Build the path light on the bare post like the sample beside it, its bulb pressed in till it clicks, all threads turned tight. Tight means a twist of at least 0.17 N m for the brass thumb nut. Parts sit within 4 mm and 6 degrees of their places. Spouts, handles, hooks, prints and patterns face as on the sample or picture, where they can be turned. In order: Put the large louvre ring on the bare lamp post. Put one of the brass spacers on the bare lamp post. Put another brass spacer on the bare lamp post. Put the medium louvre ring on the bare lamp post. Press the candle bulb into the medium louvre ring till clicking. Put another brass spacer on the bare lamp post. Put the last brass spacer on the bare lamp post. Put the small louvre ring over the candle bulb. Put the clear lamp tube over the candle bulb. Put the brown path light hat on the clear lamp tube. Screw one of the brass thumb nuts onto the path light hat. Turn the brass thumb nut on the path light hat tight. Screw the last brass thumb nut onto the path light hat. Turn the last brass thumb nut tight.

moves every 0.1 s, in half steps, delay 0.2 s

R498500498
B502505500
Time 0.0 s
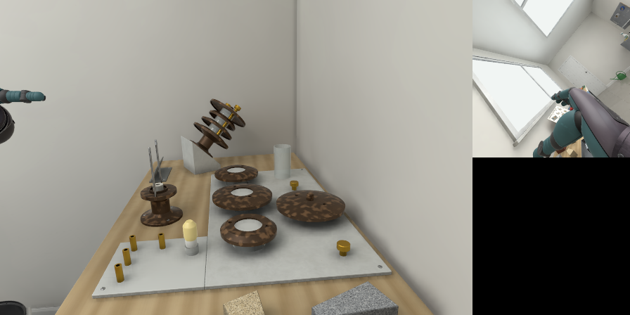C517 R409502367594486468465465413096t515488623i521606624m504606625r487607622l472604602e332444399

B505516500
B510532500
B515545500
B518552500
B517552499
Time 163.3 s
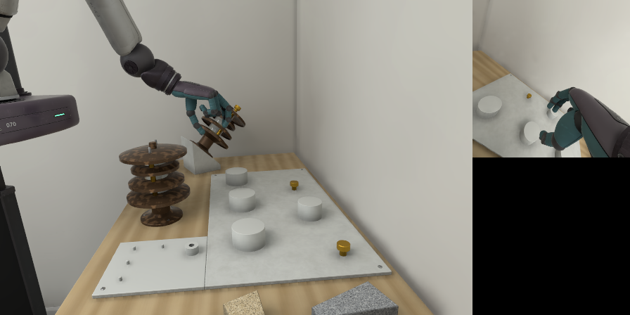C517 R485538450526596506596474513046t515516624i523578625m506577625r490540566l479540559e421419407

R606564535497492508500
R604570533497492510500
R602574533495490513500
R600580532496492515500
R600580532496492517500
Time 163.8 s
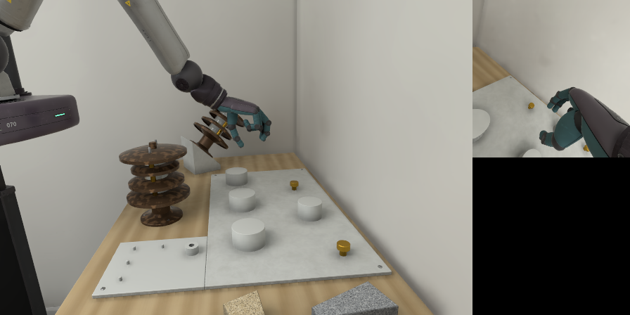C517 R509551458520598506596479520046t515516624i523578625m506577625r490540566l479540559e436435415

R596580532496492517500
R588572531496492515500
R573564528495492511500
R550552521497494506500
R528540513498498504500
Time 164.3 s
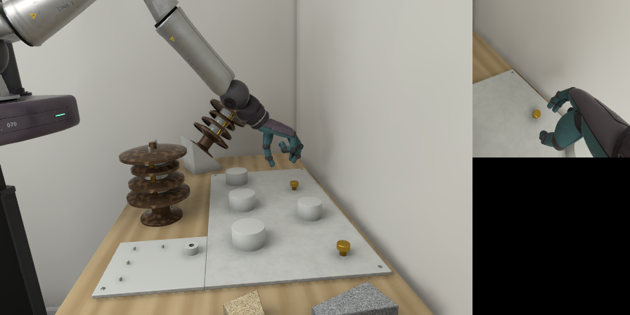C517 R530569464508600503596492526046t515516624i523578625m506577625r490540566l479540559e443456438

R510524503
hold
hold
R498498498
hold
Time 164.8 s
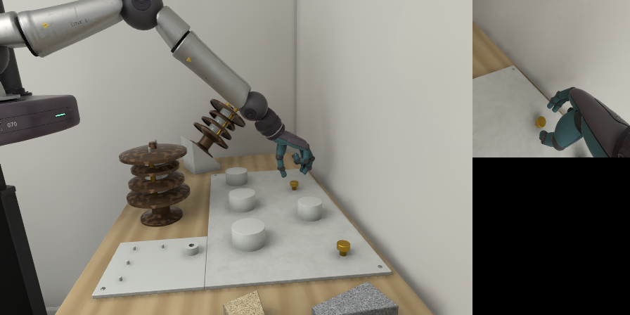C517 R535576467505600502596495528046t515516624i523578625m506577625r490540566l479540559e444464443

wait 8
R496506500t500505500i500496500m500496500
R496516500
R494528503498498500500t500505500i500496500m500496500
R496534500t500504500i500496500m500496500
R496532502t500504500i500496500m500496500
R498526500t500504500i500496500m500496500
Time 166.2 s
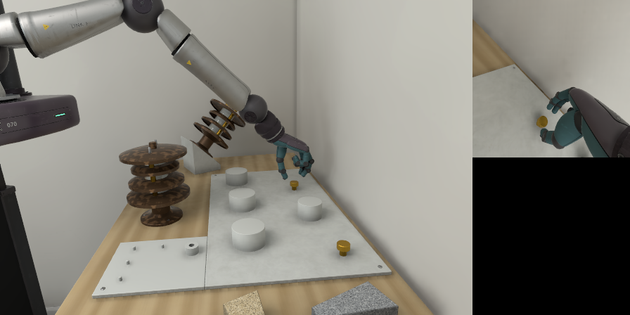C517 R535579467505600501596495528037t515521624i523573625m506573625r490540566l479540559e445467444

R498514498t500504500i500496500m500496500
R498506498t500504500i500496500m500496500
Rt500504500i500496500m500496500
Rt500504500i500496500m500496500
Rt499504500i500496500m500496500
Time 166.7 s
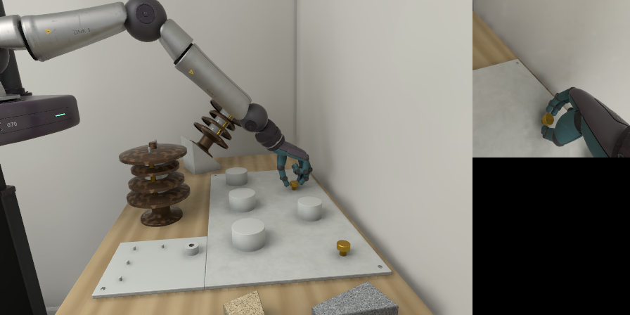C517 R535584467505600501596495529025t515527624i523567625m506567625r490540566l479540559e445471443

Rt499504500i500496500m500498500
Rt500499500i500496500m500501500
Rt501506498i500499499m500497499
Rt501512497i499497499m500494498r500500497l500500498
Rt501513496
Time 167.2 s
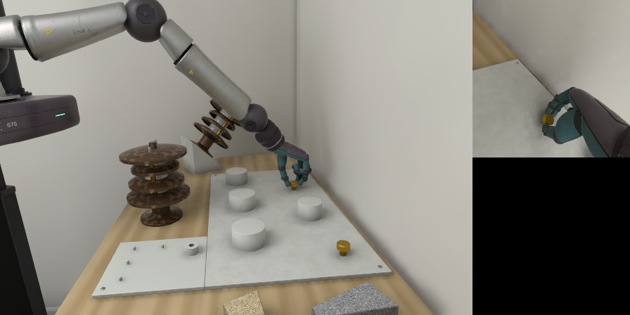C517 R535584467505600501596495529020t515528625i524563625m506565625r490540566l479540559e445471443

Rt501511497i499496499r500500497l501500497
R498494498t501511497i500495498r500500497
R498482498i500494498m499494498l501501498
R496466498r500500497l500500498
R487446495500498498500t501511497l500500498
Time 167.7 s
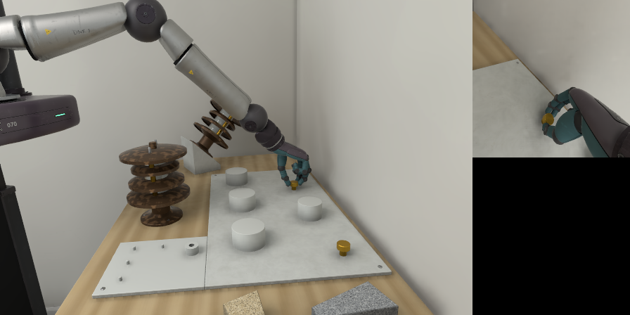C517 R535583467505600501596495529018t516531624i524563625m507564625r490540562l479540556e445470443

R473434491500494498500r500501497l500500498
R444426484500486500500l500501498
R417422477500478500500r500501498l500501498
R397420475500470500500t501513496i499494498m500493497r500501498
R389418474500468500500t501514496i498493498m500492497l500501499
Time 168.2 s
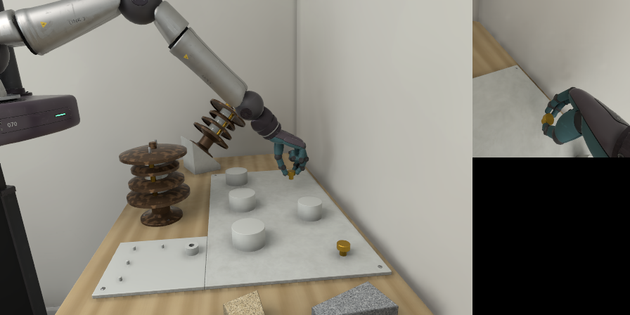C517 R530572466505600501594495533017t516531624i524563625m506564625r490541558l479541553e443454434

R385418474500466500500t501515496
R385418474500468500500r499501499
R385418474500468500500
R384420472500468500500
R384422472500468502500
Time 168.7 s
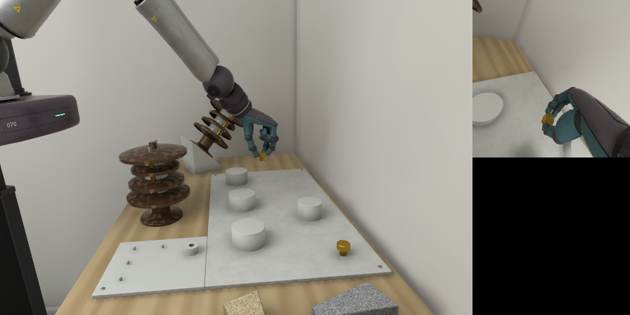C517 R507554461506600502584494554017t516531624i523563625m506563625r490542556l478542551e434435407

R382426470500468502500
R380428471500468502500
R378432469500466500500
R376438469500466500500
R372446467500466500500e403460438
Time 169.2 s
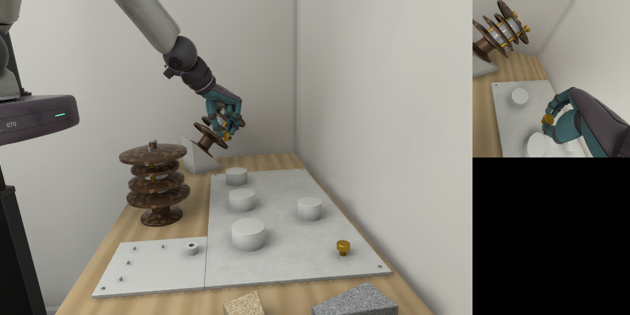C517 R482538455506600503569494572017t516531624i523563625m506563625r490542556l478542551e417421390

R368460468500468502500e405468440
R368474468500468502500
R374488471500470502500
R391500473500474500500
R419514480500482502500
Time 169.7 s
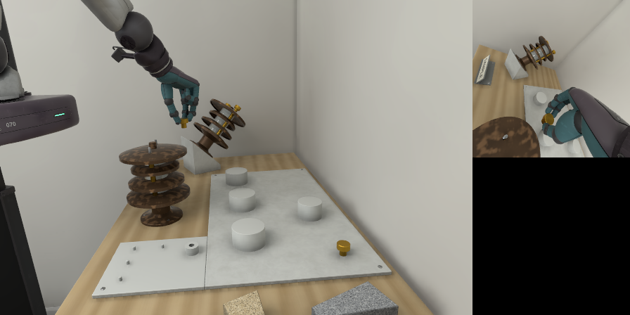C517 R455529448506600504550494586017t516531624i523563625m506563625r490542556l478542551e397415376

R451522489500490502500
R477518494
R492510499500498500500t499510497i500495499m500495498
hold
hold
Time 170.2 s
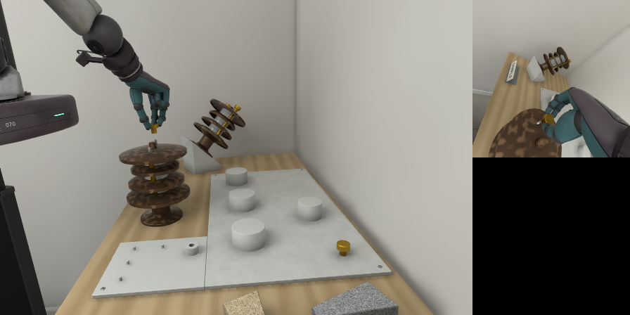C517 R442532445505600504540494591017t516531624i523563625m506563625r490542556l478542551e394417370

Rm500494498
hold
hold
hold
R498500500
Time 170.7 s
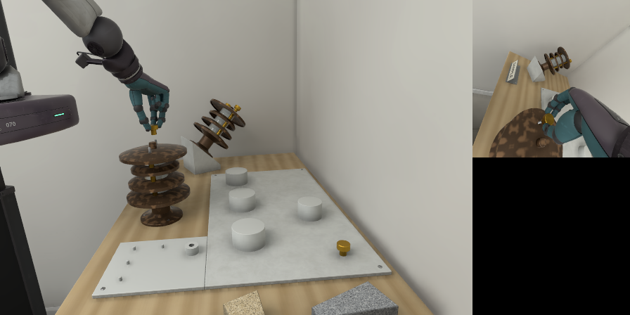C517 R442532445505600504540494591017t515530624i524563625m506564625r490542556l478542551e394417370

hold
hold
R498498500
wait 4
Rt501510497
hold
hold
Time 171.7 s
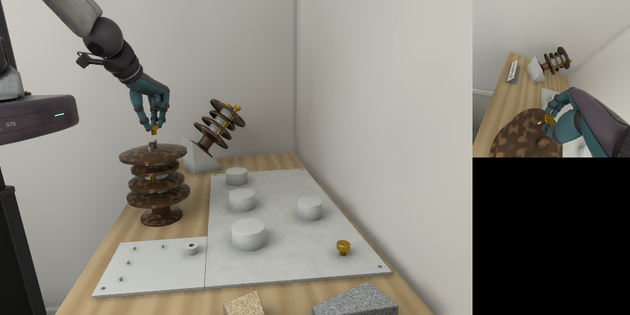C517 R442532445505600504540494591017t515530624i524563625m506564625r490542556l478542551e394417370

R500508502502500500500
R500518504502498502500
R500524502
R500522500
R498518500
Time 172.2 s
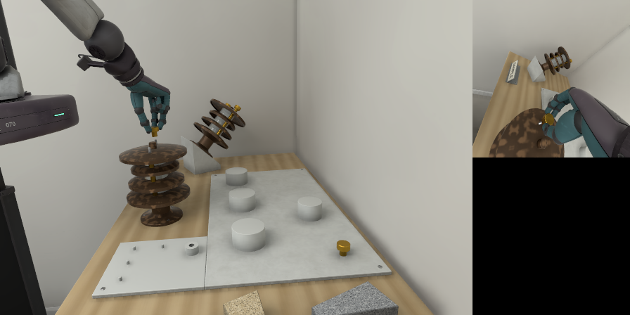C517 R442534446504600505540493592017t515530624i524563625m506564625r490542556l478542551e397420368

R496516500
hold
hold
hold
hold
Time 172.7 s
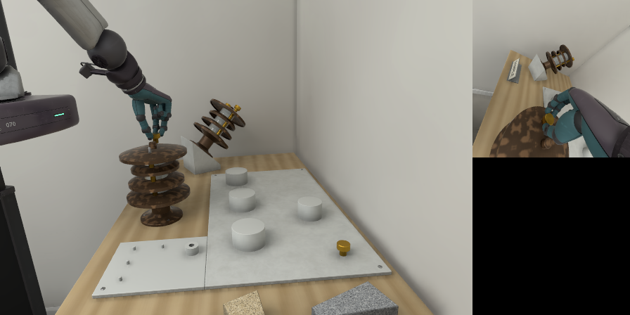C517 R442538446504600505539494592017t515531624i524563625m506564625r490542556l478542551e400422367

R498500500498500502500t501510497i498494498
R500502502494500505500
R500504502493500507500
R500504502491500507500
Rt502514497m500494498
Rt502516496m500493498
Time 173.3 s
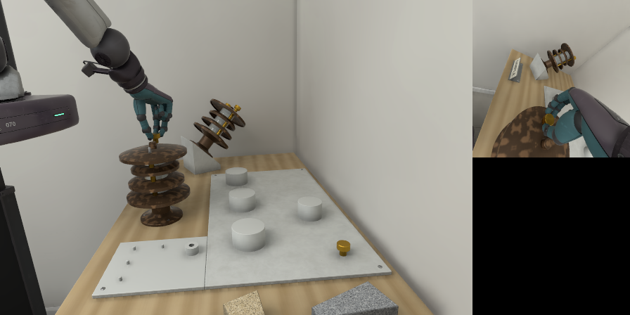C517 R442538446501600502540498592017t515530624i523562625m506563625r490542556l478542551e402419372

Rt502518495i499493498m500493497
hold
Rt502517495
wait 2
R498502498500508500500
R498502500500544500500
R498502500500584500500
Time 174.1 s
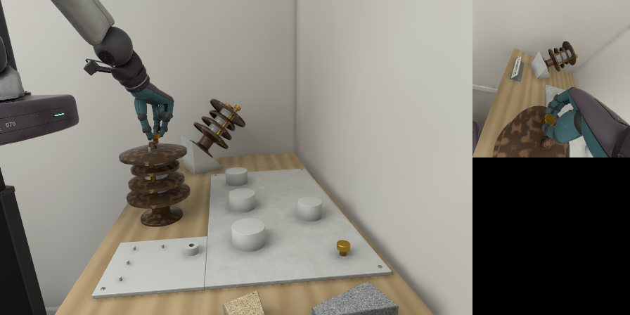C517 R442538446500600500540500592017t515530624i523562625m506563624r490542556l478542551e402418374

R498502500500614500500e504472558
R498502500500626500500
R500502500500630500500e540484590
R500502500498630498500
R500502498498630498500e567510595
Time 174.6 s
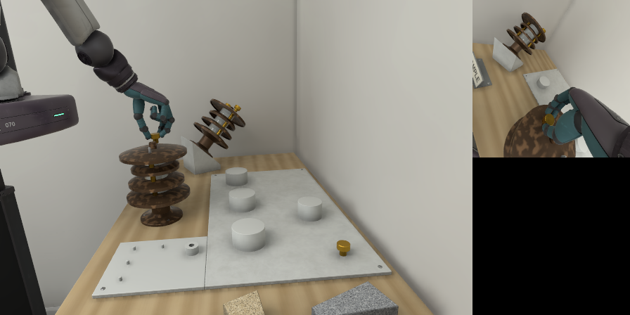C517 R443538447500600501592500540017t515530624i523562624m506562624r490542556l478542551e403413386

R498502498498630500500
R498502498498630500500
R498502498498630500500e572540573
R498500498498630500500
R498500498498630500500
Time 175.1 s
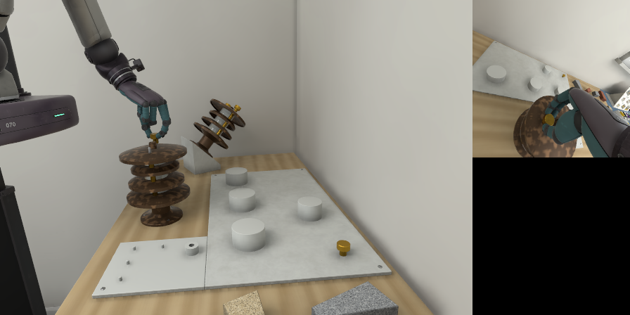C517 R443538446501600501585500448017t515530624i523561624m506562624r490542556l478542551e416416405

R498502498500630502500
R498502498500630502500
R498502498500630500500
R496500498500630500500
R496500498500630500500
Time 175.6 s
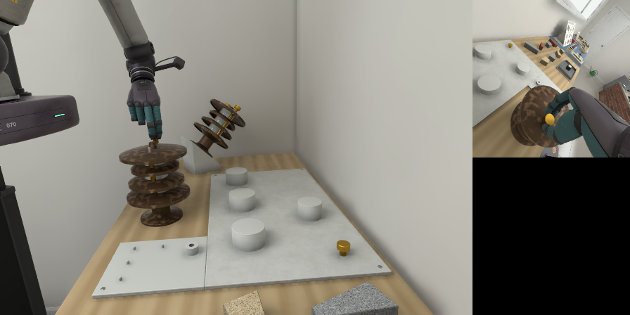C517 R443538446500600500507500400017t515530624i523562625m506563624r490542556l478542551e427425412

R498500498500630502500
R498502498500630502500
R496502498502630500500
R496502498502630500500e510528421
R496502498502622500500e510546388
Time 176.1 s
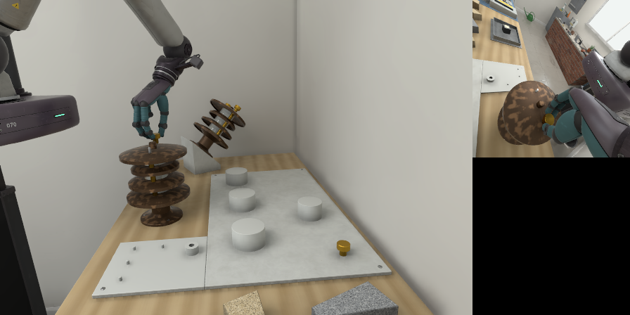C517 R443538446500600499422500437017t515530624i523562625m506563624r490542556l478542551e431430408

R498500498502588502500e512546402
hold
hold
hold
hold
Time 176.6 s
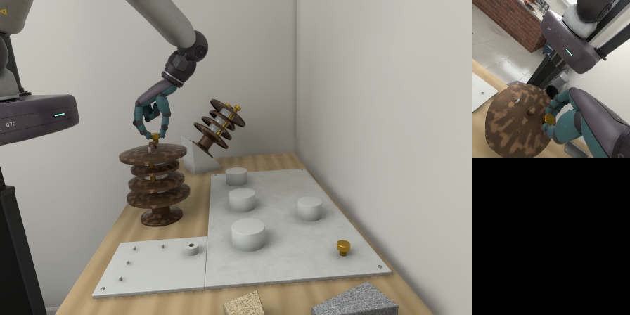C517 R443538446499600500401499490017t515530624i523562625m506563624r490542556l478542551e432436392

R498500500500496500500t500509498i500496499m500497499e504510496
R498500500500488500500t499500500i500499500m500499500e509520491
R498502500500454500500t500498500i500502500m500502500e519526504
R498502500500416498500t500496500i499504500m500504500
R498502500500384498500t500496500i500504500m500504500
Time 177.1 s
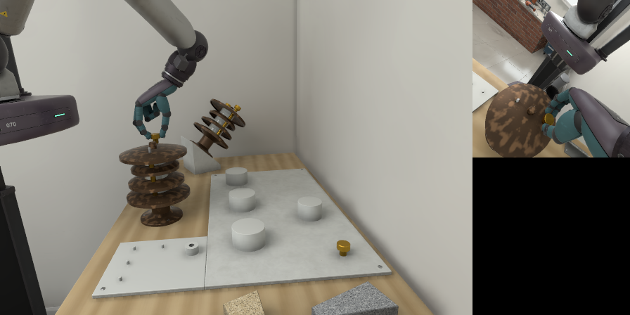C517 R443538446499600500402499482020t516528625i523563625m506564625r490542556l478542551e433438392

R498498500500372500500i500503500
R498496500498368500500r500500503l501498502e502482556
R498496498498368500500i500501500m500501500r500499504l501498503
R496498498498366498500r501497504l501498506
R496498500500366500500t499500500r500499505
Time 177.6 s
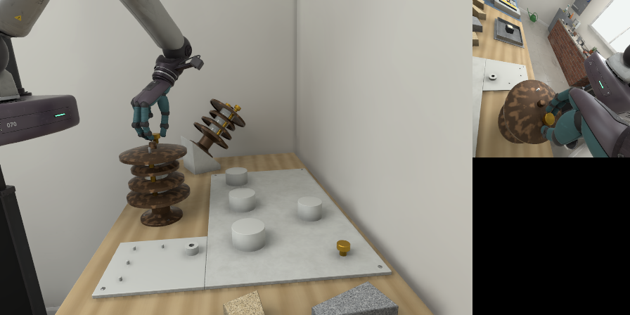C517 R443538446500600500455500411027t516525625i523568625m506568625r490542559l479540553e435437403

R496498500500366500500m500501501l500499503
R498498500500368500500i500501501r500500504l500500502
R498498498500368498500i500501500r500500502l500500502e466466467
R496498498500368498500r500500502
R496498498500368498500
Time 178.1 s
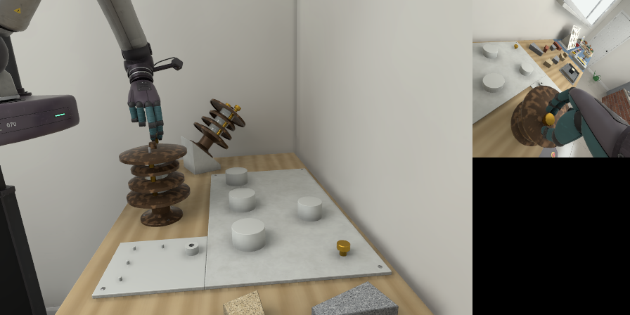C517 R443538446500600500550500414029t515525625i523569626m506569626r490540565l478539558e430430402

R496498498500368500500r500500501e437466414
R496500498500368500500
R496500498500366500500e413478387
R496498496502366500500
R496498496502366500500
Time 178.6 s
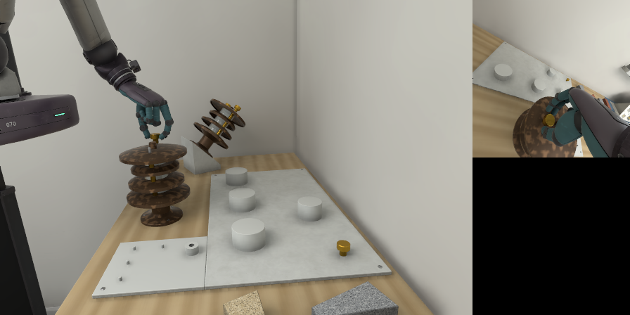C517 R443539447499600499600500495029t515525625i523569625m506569626r490540566l478539559e417423384

R498498496502368500500
R498498496502368500500
R502498498502368500500
R502496496502366500500
R502498496502366500500
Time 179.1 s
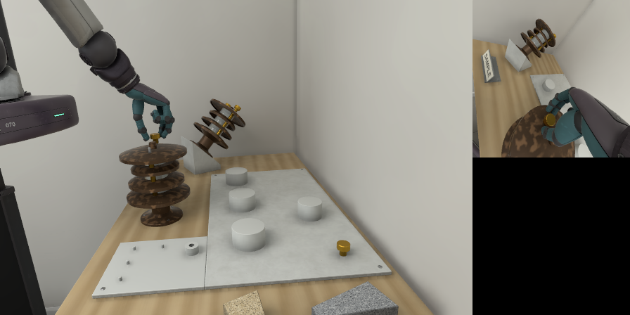C517 R442539447500600499559501581029t515525625i523569625m506569626r490540566l478539559e401417376

R501498494502366502500e556518532
R501500494500368502500
R502498496498368502500
R502498498498368500500
R502498498498368502500
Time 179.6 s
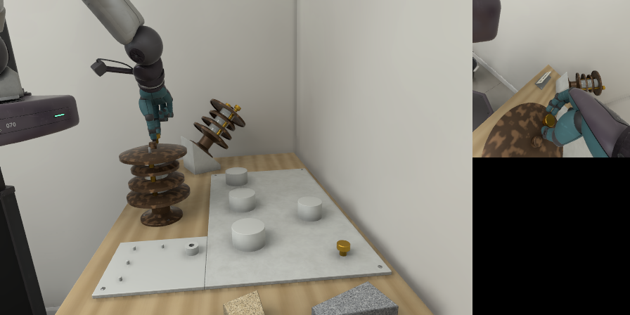C517 R442538446501600500464500593029t515525625i523569625m506569626r490540566l478539559e412420383

R504500498498368502500
R504498500498376502500
R504498502500412500500e543524548
R500498502500454500500
hold
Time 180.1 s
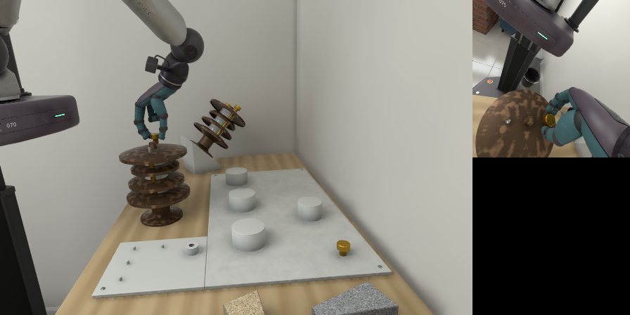C517 R443538446500600500404500527029t515525625i523569625m506569626r490540566l478539559e426429392

hold
hold
Rt500506500i500496501m500494500
hold
Rt500506500i500495500m500494500
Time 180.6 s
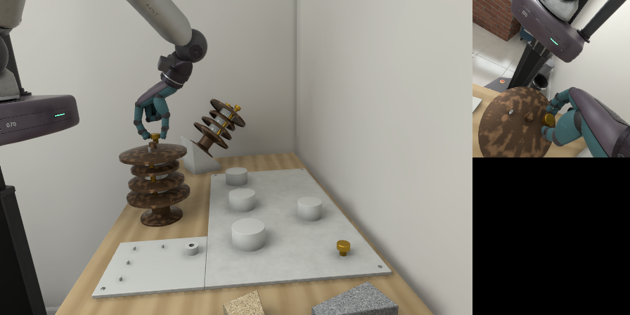C517 R443538446500600500402500521027t515526625i523568625m506568626r490540566l478539559e427429394

Rt500501499i500493499m500494499
Ri500493499m500499499
Rt500505499i500499500m500498499
R500498498t501513497i500498499m500495498r500500499l501500499
Rt501516496i499496498m500493498r500500497l501500497
R498498498500508500500i499494498
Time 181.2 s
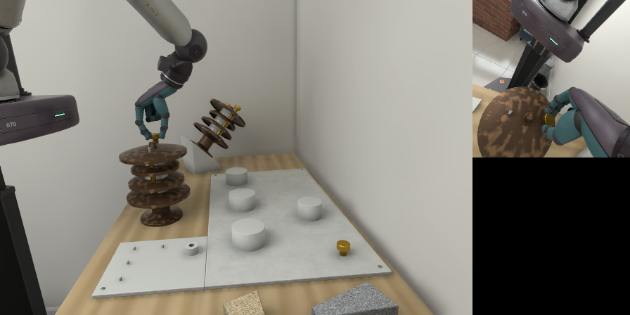C517 R443538446500600500402500521019t515528625i524563626m506563626r490540566l478539559e427429394

R496498498500544500500r500500497
R496498498500586500500m499493497r500500497l501500498
R496498498500618500500l501501498
R496498498500632500500r500500497l500501498
R496498500500634500500t502514496m500493497l500500498
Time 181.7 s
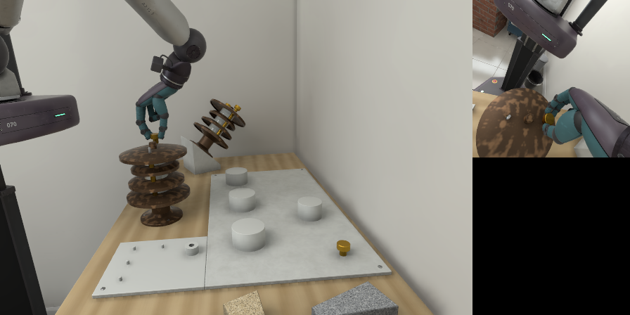C517 R443538446500600500413500549017t515530624i524563625m506563626r490540561l479539556e422426389

R496498500502634498500t502516496i499493498m500492497r500501497l500500498
R496498500502634498500t502518495m500491497l500501498
R498498500502634498500t502519494r500501498
R498498502500634500500l500501499
R498498502500632500500i498493498r499501499l500501499
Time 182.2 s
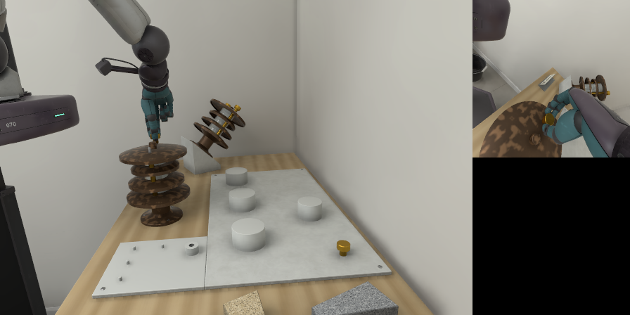C517 R443538446500600500494500600017t515530625i524562625m506562626r490541558l479540552e406417381

R498498500500632500500e486524445
R498498500500632498500
R498498500500632498500r500501499
R498498500500634498500
R498498502500634498500
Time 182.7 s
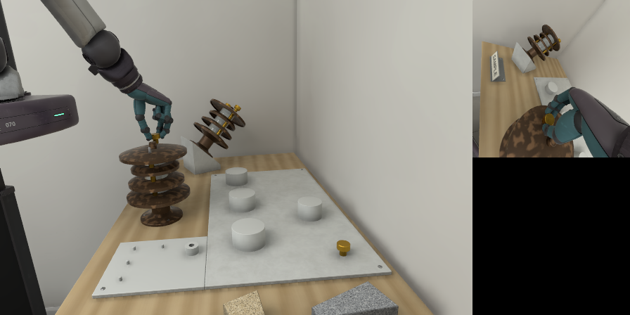C517 R443538446499600500580500560017t515530625i523562625m506563626r490542557l478542551e405422372

R498498502498634498500
R500498502498632498500e593526615
R500498500498632500500
R500498500498634500500
R500498500500634500500e558538576
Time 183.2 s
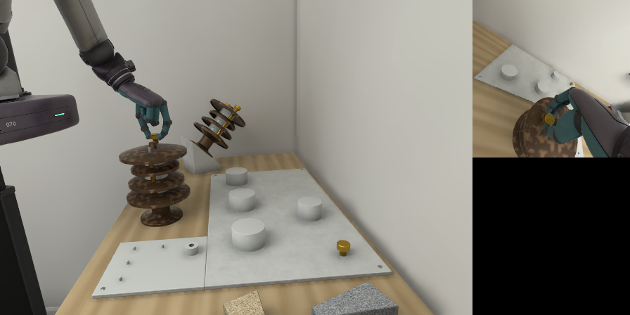C517 R443539446500600501594500465017t515530625i523562625m506562626r490543556l478542551e424427391

R498498500498634500500
R498498500500634500500
R498498500500634500500
R498498498500634500500e524536501
R498498498500632500500
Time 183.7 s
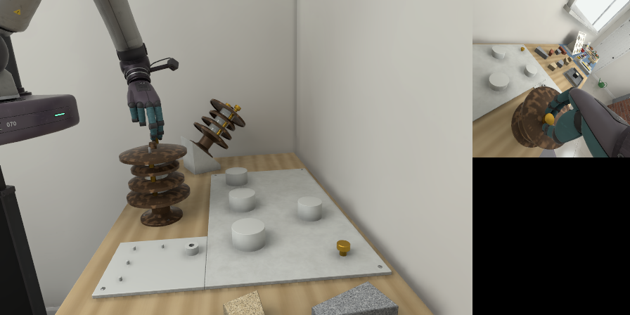C517 R443539446500600500522500402017t515530625i523562625m506563626r490543556l478542551e434435403

R498498498500632500500
R498498498500632500500
R498498498500634500500
R498498498502634500500
R498498498502626500500
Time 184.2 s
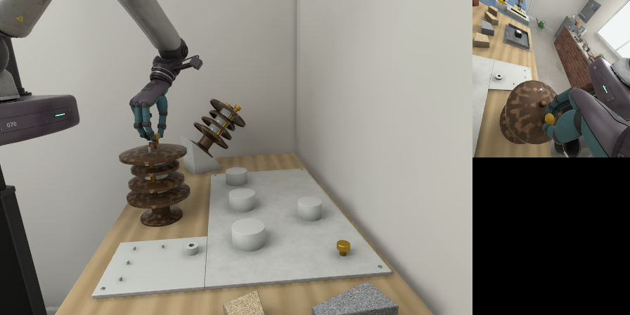C517 R443539446500600499430500428017t515530624i523562625m506563626r490543556l478542551e436440398

R498498498502588500500
R498498498502546500500
hold
hold
hold
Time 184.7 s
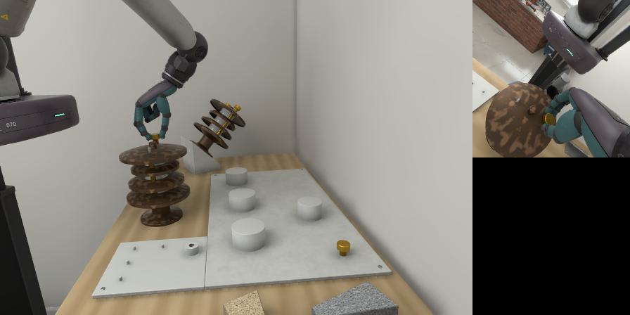C517 R443539446500600500401500490017t515530624i523562625m506563626r490543556l478542551e433439389

R498498498500496500500t501509498i500496499m500495498
R498498498500486500500t499500500i500499500m500499500
R498498500500452500500t500498500i500502500m500502500
R498498500500416498500t500496500i499504500m500504500
R498498500500386498500t500495499i500506499m500507499r500499502l500499501
R498498500500372500500i500505500r500497503l500500503
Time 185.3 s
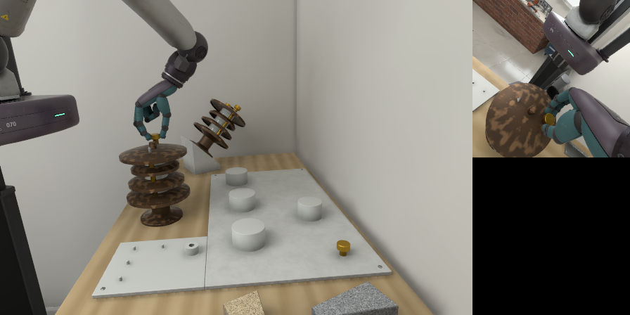C517 R443539446500600500403500475021t515528625i524564626m506564626r490543556l478542551e435440393

R496498500498366500500t500498500i500502500m500503499r500498506l500499503
R496498498498366500500m500499500l501498506
R496498500498366498500r500500503e495482527
R498498500500368498500t501501500m500499500r500500502l500500503
R498498500500368500500i501500500r500500502l500500502
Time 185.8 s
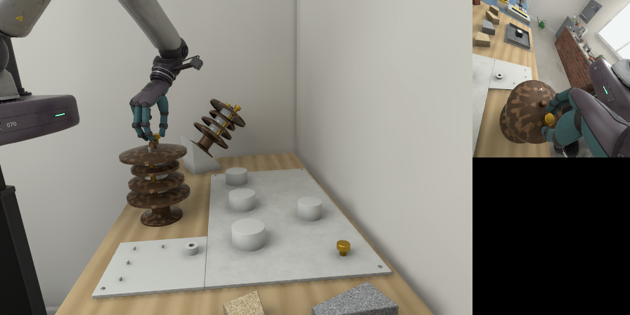C517 R443539446500600500464500407030t514524624i523569625m506570625r490540562l478540556e436437403

R498498500500366500500r500500502
R496498498500366500500r500500502e464466466
R496498498500366498500r500500502
R496500498500368498500e450468427
R496498498500366498500
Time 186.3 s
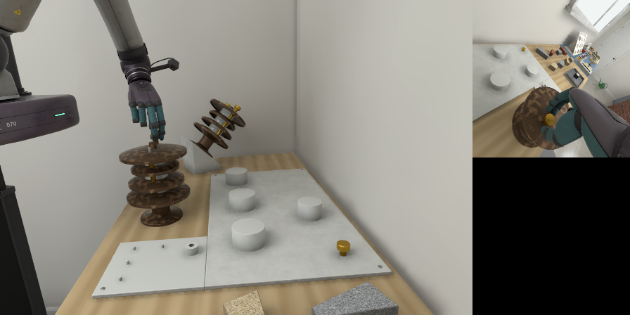C517 R443539446500600500559500419029t515525624i524569625m506569625r490540565l478539559e430431398

R496498498500366500500e424474393
R496498498500366500500
R496498496500368500500
R496500496502366500500e398478410
R496498496502366500500
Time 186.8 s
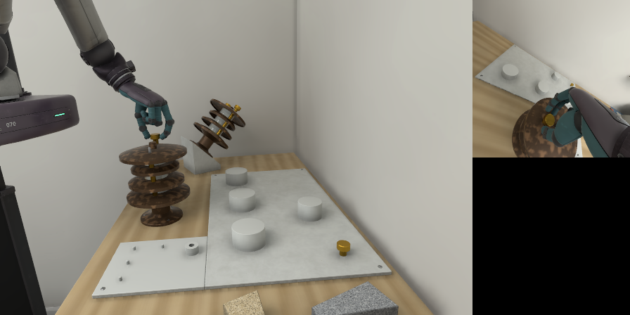C517 R443539447500600499600501506029t515525624i524569625m506569625r490540566l478539559e414424377

R498498496502366500500
R502496498502368500500
R504496498502368500500
R504496498502366502500
R501498494502366502500
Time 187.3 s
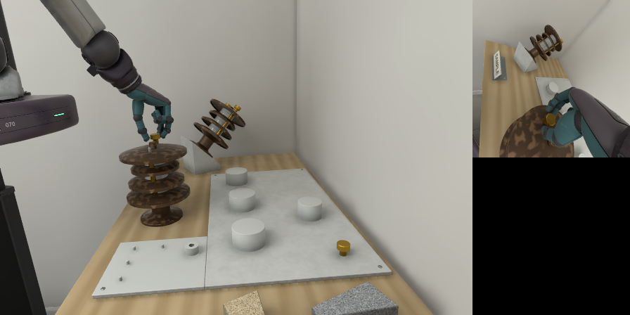C517 R442539447501600499549500587029t515525624i524569625m506569625r490540566l478539559e402416379

R501500494500366502500e570530535
R501500494500368502500
R502498496498368502500
R502498498498368500500
R502498500498366500500
